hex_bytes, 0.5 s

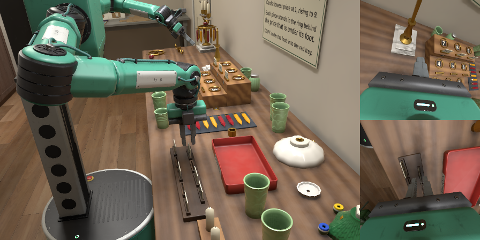R -5 480 798, 1 100 0, 99 -1 12, 18. L 41 368 1604, 69 70 -16, 5 -27 -96, 0. Base. Camera 1313, -3 46 89, 100 6 0

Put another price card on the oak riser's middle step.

803838990800800800D707FE7FF7FC800800800FF0800800800
